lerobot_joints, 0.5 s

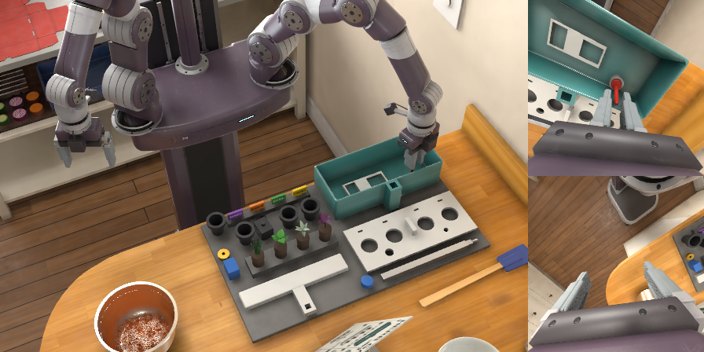R joints 50 -17 11 141 0 45 -25, 182 -333 261, 0 0 -100, 42 91 0, 94. L joints 35 34 16 96 0 34 -20, 397 428 112, 0 0 -100, -27 96 0, 20. Torso joints 825. Base. Camera 1378 -324 1519, -60 21 -77, 38 92 -5
{"right_j1.pos": 50.0, "right_j2.pos": -16.6, "right_j3.pos": 10.7, "right_j4.pos": 141.1, "right_j5.pos": -0.1, "right_j6.pos": 44.6, "right_j7.pos": -25.1, "right_grip.pos": 100, "left_j1.pos": 35.5, "left_j2.pos": 34.4, "left_j3.pos": 16.4, "left_j4.pos": 95.7, "left_j5.pos": 0.0, "left_j6.pos": 33.8, "left_j7.pos": -19.9, "left_grip.pos": 21, "t1.pos": 825.1, "forward.pos": 0.0, "left.pos": 0.0, "turn_left.pos": 0.0}

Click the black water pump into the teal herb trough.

{"right_j1.pos": 49.9, "right_j2.pos": -16.5, "right_j3.pos": 10.7, "right_j4.pos": 141.1, "right_j5.pos": -0.1, "right_j6.pos": 44.6, "right_j7.pos": -25.1, "right_grip.pos": 100, "left_j1.pos": 33.5, "left_j2.pos": 27.3, "left_j3.pos": 15.3, "left_j4.pos": 99.9, "left_j5.pos": 0.1, "left_j6.pos": 37.6, "left_j7.pos": -19.0, "left_grip.pos": 59, "t1.pos": 825.1, "forward.pos": -0.1, "left.pos": 0.0, "turn_left.pos": 0.0}
